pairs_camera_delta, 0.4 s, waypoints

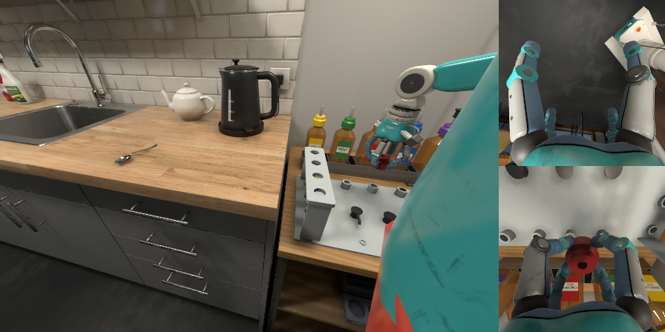R 386 -14 525, 0 84 55, -52 -47 71, 37, tips 0 -25 123, 26 0 123, 0 26 123, -25 0 122. L -530 119 46, 0 84 54, 68 -40 61, 126, tips 0 73 123, 73 0 123, 0 -73 123, -73 0 123. Base. Head -47 33. Camera 415, 0 -84 -54

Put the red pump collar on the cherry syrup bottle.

R: position x=+37 y=-161 z=-3 grip=-15 thumb thumb_x=+0 thumb_y=+17 thumb_z=-8 index index_x=-23 index_y=+0 index_z=-10 middle middle_x=+0 middle_y=-24 middle_z=-11 ring ring_x=+22 ring_y=+0 ring_z=-10 | L: position x=+0 y=+0 z=+0 | base forward=+0 left=+0 turn_left=+0.0
